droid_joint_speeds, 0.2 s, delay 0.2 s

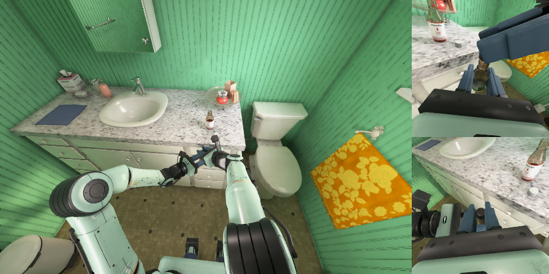R joints 98 -39 103 115 107 41 65, 428 60 116, 60 60 -52, 71 -70 0, 22. L joints 15 22 15 125 122 42 5, 434 55 47, 69 -68 -26, -71 -71 0, 31. Torso joints 263. Camera 34 7 672, 66 6 -75, 8 -100 0

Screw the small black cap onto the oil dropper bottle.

[0.04, -0.03, 0.03, 0.02, 0.08, 0.03, -0.07, 1.00, 0.00, 0.00, 0.00, 0.00, 0.00, 0.00, 0.00, 1.00, 0.000]
